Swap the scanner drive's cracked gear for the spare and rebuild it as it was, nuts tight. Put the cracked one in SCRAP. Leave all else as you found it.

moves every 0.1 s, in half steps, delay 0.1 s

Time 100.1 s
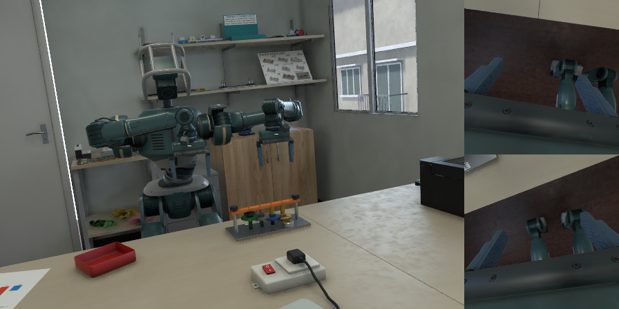C510 R457578604500600499402500479110e382532603 L535579637500600500402499479110e563537706

hold
R486488496496506498500
R466468492490514498500
R448450487485520498500
R439442485480524499500
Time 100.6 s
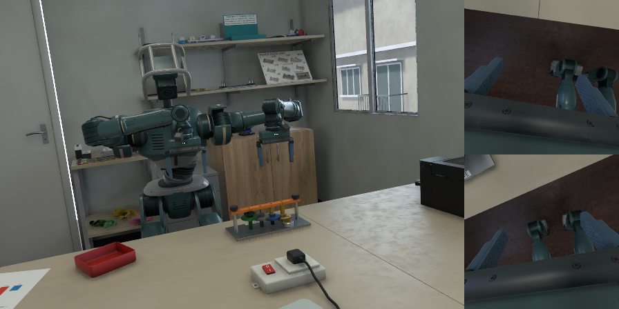C510 R451572603501600493401500487110e375529603 L535579637499600500402499479110e563537706

R433438485477528499500
R430434485476530500500e441450518
R426430483474530501500e440430529
R422428481474530504500e441416542
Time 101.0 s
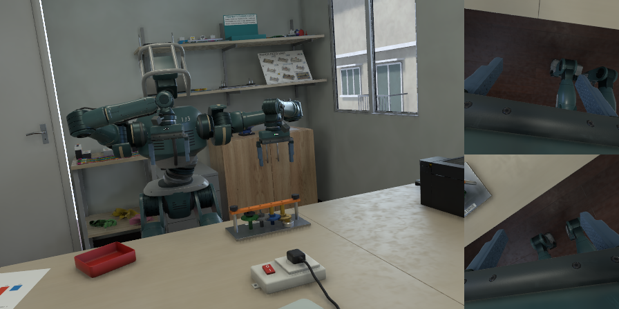C510 R434557599497596473401500511110e362518607 L535579637499600500402499479110e563537706

R419426481473532506500e445416549
R419424481474534507500e450420555
R419422481473534508500e455422561
R419424481474534510500e462422571
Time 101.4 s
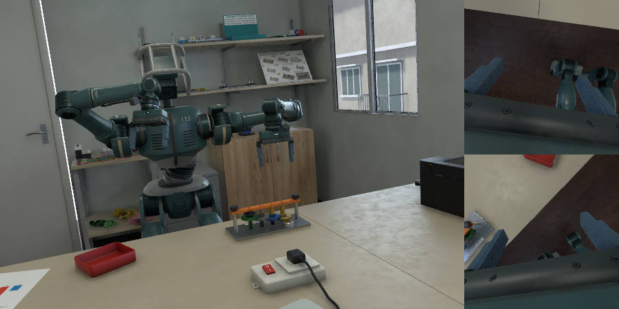C510 R419543595486590458405500532110e351501619 L535579637500600500402499479110e563536706

R419424481475532511500e469424579
R420426480477532513500e478440571
R422426481476532516500e485450564
R425430482476530516500e490460555
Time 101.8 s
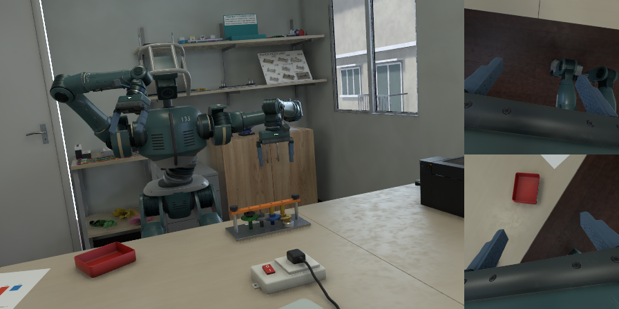C510 R402527591468580449415500553110e346488633 L535579637499600500402499479110e563537706

R429432483479528516500e492472542
R432436483482528516500e494482529
R439444485484526515500
R444448485485524513500
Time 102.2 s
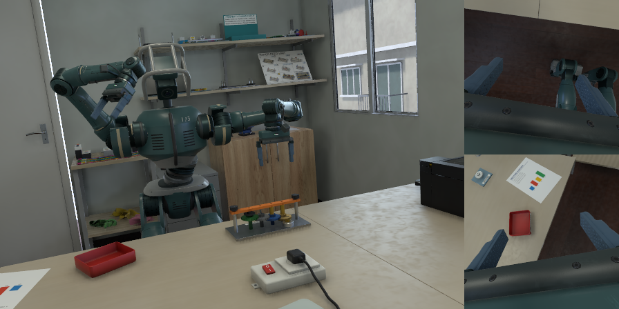C510 R386512588448567447429500571110e344483640 L535579637499600500402499479110e563537706

R459462491491516511500
hold
R497498500
R500500500499500501500
